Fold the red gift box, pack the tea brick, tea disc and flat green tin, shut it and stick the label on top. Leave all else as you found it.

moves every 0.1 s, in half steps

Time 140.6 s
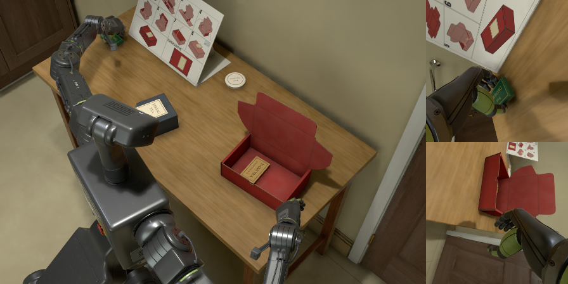C553 R556849433559579518470500596050t515514624i521579625m504579625r488580622l473582609e514812331 L391868661469588535425500434051t515487624i521421625m504421626r487426622l473424609e372808558

L501452498t501478496i500512498m500512497r500502500l500502500
L501470498i500513498r500503500l500503500
hold
hold
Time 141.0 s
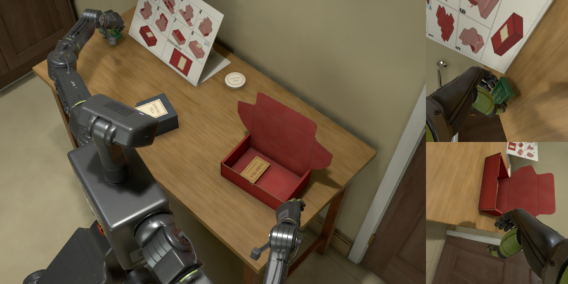C553 R556849433559579518471500596050t515514624i521579625m504579625r488580622l473582609e514812331 L391862660469588535425500434050t516486624i521421625m504422625r487429622l473427609e371807557

hold
L514460472500508500500
L527424447500514500500
L531416429500516500500e435480460
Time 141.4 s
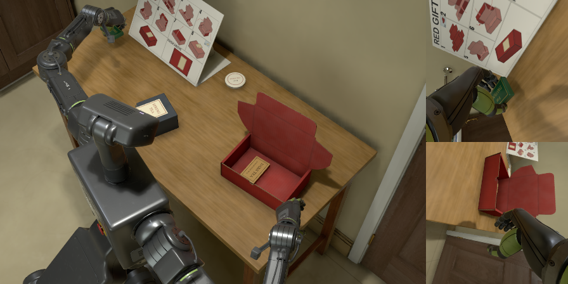C553 R556849433559579518470500596050t515514624i521579625m504579625r488580622l473582609e514812331 L394852653471588538421500439050t516486624i521421625m504422625r487429622l473427609e365804553

L537428422500518500500
L541438419498518499500
L545442418498516499500
L547446417498516500500
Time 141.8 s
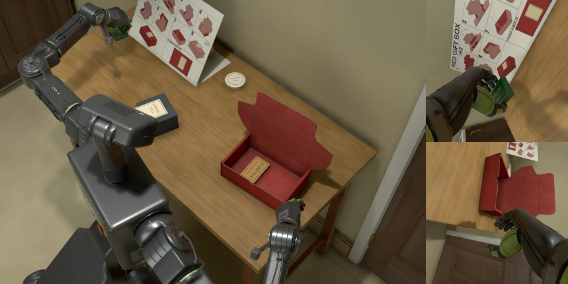C553 R556849433559579518470500596050t515514624i521579625m504579625r488580622l473582609e514812331 L403839636476588541414500449050t516486624i521421625m504422625r487429622l473427609e354801544

L548448415498518500500
L550452413498518499500e476500475
L553454412500516498500
L554456414500516500500t499478497m501511498
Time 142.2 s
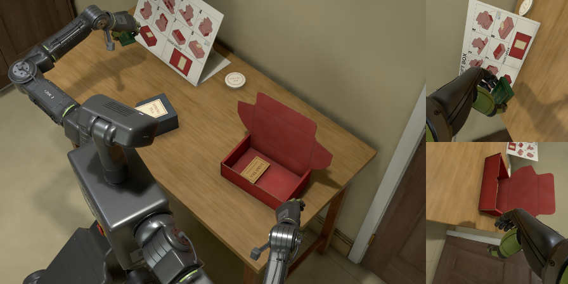C553 R556849433559579518470500596050t515514624i521579625m504579625r488580622l473582609e514812331 L414829618482588544408501461050t516486624i521421625m504422625r487429622l473427609e348800538

L553460412498518500500
L557462411498518500500
L560464412498518500500
L560468412498518499500e506504507
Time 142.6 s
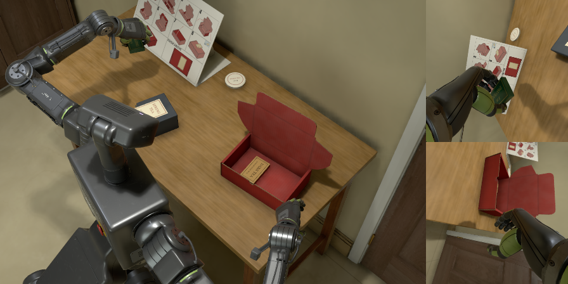C553 R556849433559579518470500596050t515514624i521579625m504579625r488580622l473582609e514812331 L426821599487588546404500473050t514486625i521422625m504422626r487429622l473427609e347799537

L560470414498516499500e512510516
L560472414498516500500t502478496
L562476414498518500500
L564480413498518500500
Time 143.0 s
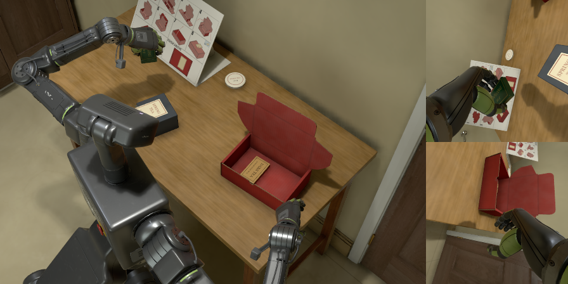C553 R556849433559579518470500596050t515514624i521579625m504579625r488580622l473582609e514812331 L439816580493588547401500486050t515486625i521422625m504422626r487429622l473427609e350800541

L565482415500516500500
L565484417500516500500
L567486417498518500500
L567488419498518500500
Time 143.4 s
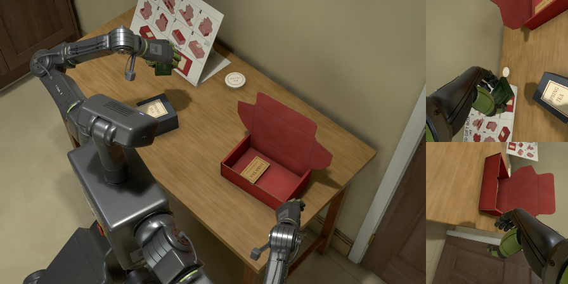C553 R556849433559579518471500596050t515514624i521579625m504579625r488580622l473582609e514812331 L454812561499588547400500499050t515486625i521422625m504422626r487429622l473427609e362801551

L569492418500516500500
L569496418500516500500
L570498420500516500500e619506542
L570500420498518500500e618500532
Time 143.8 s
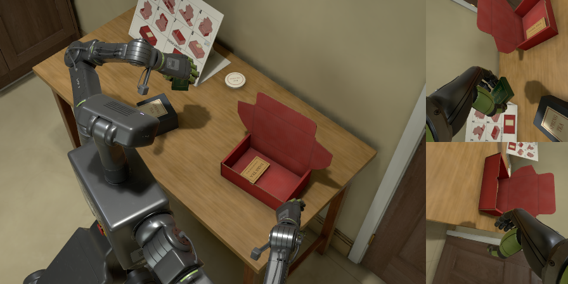C553 R557849433559579518471500596050t515514624i521579625m504579625r488580622l473582609e514812331 L470812544505588547401500511050t515486625i521422625m504422626r487429622l473427609e386803563

L572502420498518500500e618494522
L572506422500516498500e620496511
L573510424500516498500
L573514426500518500500
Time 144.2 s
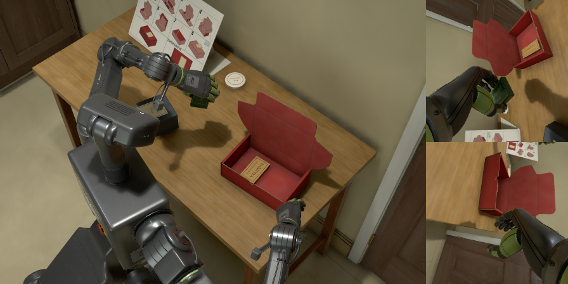C553 R557849433559579518471500596050t515514624i521579625m504579625r488580622l473582609e514812331 L486814527511588545403500524050t515486625i521422625m504422626r487429622l473427609e413803566

L574518428500518500500
L574520429500518498500
L572524432500516498500
L573526434500516500500
